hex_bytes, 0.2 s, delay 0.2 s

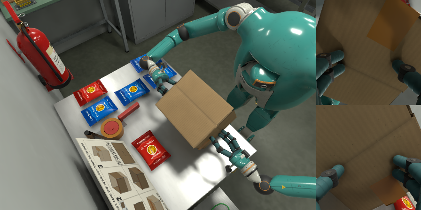R 41 831 570, 60 1 -80, -68 -52 -51, 74, tips 0 -46 145, 12 45 147, -12 45 147. L 213 828 337, -60 -1 80, -64 -60 -48, 73, tips 0 45 145, 12 -44 147, -12 -44 147. Base. Camera 987, -4 86 52, 100 4 0

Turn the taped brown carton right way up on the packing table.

78F7E28018097EFB8088B80081680B8008008008008008008647E47FA7FF8024756CF800800800800800800800800800800800800
